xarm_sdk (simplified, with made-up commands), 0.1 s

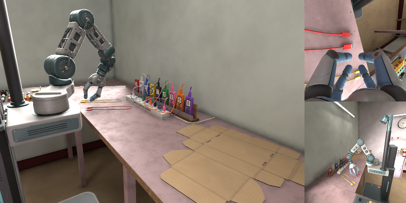R 312 312 64, -47 17 -87, -34 87 35, 32, tips 0 -25 158, 26 0 157, 0 26 158, -26 0 157. Base. Camera -42 -921 416, 54 79 -30, 83 -56 1
arm.set_servo_cartesian([312.5, 311.9, 64.3, 158.1, -20.7, -150.8])
arm.set_gripper_position(170)
arm.move_thumb(0.0, -25.2, 157.7)
arm.move_index(25.6, 0.0, 157.4)
arm.move_middle(0.0, 25.8, 157.6)
arm.move_ring(-25.7, 0.0, 157.2)
base.move(0.0, 0.0, 0.0)

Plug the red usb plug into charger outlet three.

arm.set_servo_cartesian([311.8, 310.8, 64.1, 157.3, -21.0, -150.8])
arm.set_gripper_position(173)
arm.move_thumb(0.0, -25.4, 157.8)
arm.move_index(25.9, 0.0, 157.5)
arm.move_middle(0.0, 25.6, 157.5)
arm.move_ring(-25.6, 0.0, 157.3)
